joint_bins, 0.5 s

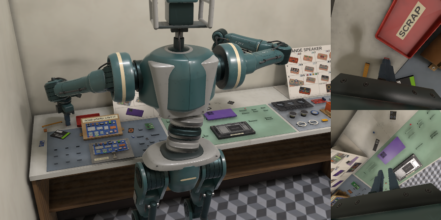R joints 80 72 -76 114 -91 95 -108, 401 -329 241, 1 1 -100, -49 -87 -1, 15. L joints 59 48 -78 56 79 -69 -63, 521 430 10, 0 0 -100, -94 -33 0, 0. Torso joints 466. Base. Camera -1133 382 953, 84 -24 -48, -27 -96 1

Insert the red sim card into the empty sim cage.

128 128 128 128 128 128 128 34 125 144 123 149 131 133 197 0 128 128 128 128
